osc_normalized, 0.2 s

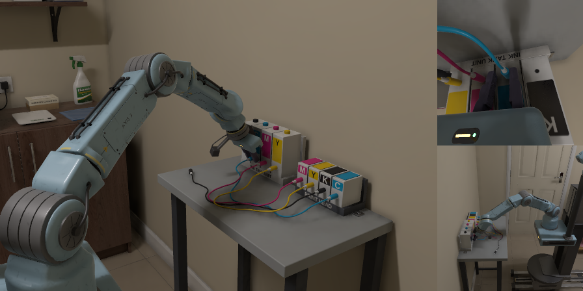R 732 295 58, 48 0 -88, 0 100 -1, 24. Camera -62 -721 525, 53 79 -32, 83 -55 0

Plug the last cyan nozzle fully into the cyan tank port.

[-0.005, 0.004, 0.006, 0.000, 0.000, 0.000, 0.35]
